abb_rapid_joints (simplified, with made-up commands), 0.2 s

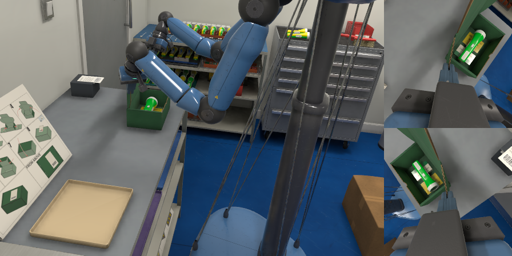R joints 10 32 81 35 -108 -74, 630 -189 198, 13 54 -83, 97 -24 0, 2. L joints 1 11 114 25 -101 -38, 547 129 196, 36 -41 -84, -74 -67 1, 2. Torso joints 737. Base. Camera -105 1257 744, 28 -83 -48, -93 -36 7
T_ROB_R: MoveAbsJ [10.1,31.9,81.4,35.2,-107.5,-73.6], v10, fine, tool0;
T_ROB_R: g_MoveTo 1.9;
T_ROB_L: MoveAbsJ [0.8,10.8,114.1,25.1,-100.6,-38.4], v10, fine, tool0;
T_ROB_L: g_MoveTo 1.9;
Set_torso [737.4];
Set_base [0.0,0.0,0.0];

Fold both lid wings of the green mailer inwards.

T_ROB_R: MoveAbsJ [9.6,27.5,88.8,33.9,-105.3,-64.8], v150, fine, tool0;
T_ROB_R: g_MoveTo 0.0;
T_ROB_L: MoveAbsJ [-2.4,8.1,117.7,19.8,-97.8,-29.2], v150, fine, tool0;
T_ROB_L: g_MoveTo 1.2;
Set_base [-0.1,0.2,0.0];
